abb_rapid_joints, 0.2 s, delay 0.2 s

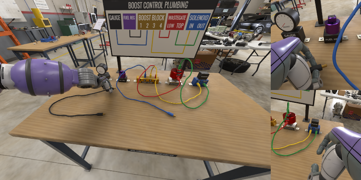R joints 142 103 -84 114 -80 71 -149, 424 -404 1041, 8 40 -91, 98 -19 0, 14, tips 17 27 106, 17 68 108, 6 44 74, -10 40 66. L joints 136 52 -121 104 48 -44 106, 628 203 865, 19 -34 -92, -92 -39 -4, 1, tips 18 -34 105, 19 -57 107, 7 -44 64, -10 -42 57. Torso joints 338. Base. Camera 197 8 1229, 77 8 -63, 10 -100 0
T_ROB_R: MoveAbsJ [142.3,102.7,-84.3,113.9,-79.8,71.3,-148.5], vmax, fine, tool0;
T_ROB_R: g_MoveTo 14.0;
T_ROB_R: Set_thumb [16.8,26.6,106.5];
T_ROB_R: Set_index [17.2,67.6,107.6];
T_ROB_R: Set_middle [6.1,43.6,74.1];
T_ROB_R: Set_ring [-10.0,40.4,65.7];
T_ROB_L: MoveAbsJ [136.4,52.4,-120.9,103.9,47.5,-44.1,106.0], vmax, fine, tool0;
T_ROB_L: g_MoveTo 1.3;
T_ROB_L: Set_thumb [18.4,-34.4,105.4];
T_ROB_L: Set_index [19.2,-57.3,107.1];
T_ROB_L: Set_middle [6.5,-44.1,64.1];
T_ROB_L: Set_ring [-10.0,-41.8,56.8];
Set_torso [337.5];
Set_base [0.0,0.0,0.0];

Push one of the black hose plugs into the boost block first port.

T_ROB_R: MoveAbsJ [142.6,102.6,-83.9,113.8,-79.7,71.8,-148.4], vmax, fine, tool0;
T_ROB_R: g_MoveTo 13.8;
T_ROB_R: Set_thumb [16.5,26.5,106.2];
T_ROB_R: Set_index [17.2,67.8,107.5];
T_ROB_R: Set_middle [6.1,43.7,73.8];
T_ROB_R: Set_ring [-10.0,40.2,65.2];
T_ROB_L: MoveAbsJ [141.2,61.3,-124.1,114.4,30.7,-41.4,96.4], vmax, fine, tool0;
T_ROB_L: g_MoveTo 0.0;
T_ROB_L: Set_thumb [19.1,-42.6,101.0];
T_ROB_L: Set_index [20.6,-48.9,102.5];
T_ROB_L: Set_middle [6.5,-44.9,62.8];
T_ROB_L: Set_ring [-9.9,-41.6,56.8];
Set_torso [334.4];
Set_base [0.2,0.1,0.0];
